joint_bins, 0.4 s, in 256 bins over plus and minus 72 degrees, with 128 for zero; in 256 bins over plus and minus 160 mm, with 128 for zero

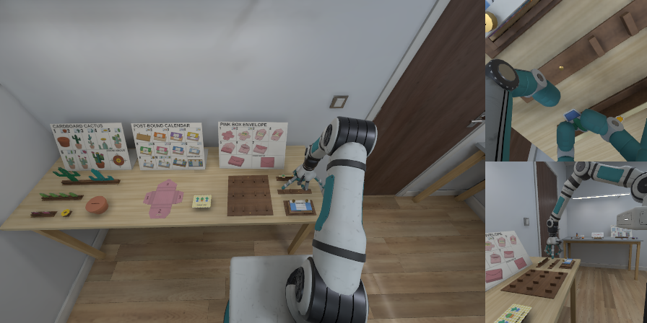R joints 17 56 90 0 34 -17, 611 -169 59, 1 0 -100, 100 0 1, 28, tips 0 -22 133, 113 -36 129, 13 18 132, -13 18 133, -113 -37 129. Torso joints 797. Base. Camera 21 184 936, 66 -2 -75, -3 -100 0

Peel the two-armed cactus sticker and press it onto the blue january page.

126 116 155 128 113 130 45 128 128 128 128 128 128 128 128 128 128 128 128 128 128 128 128 128 128 128
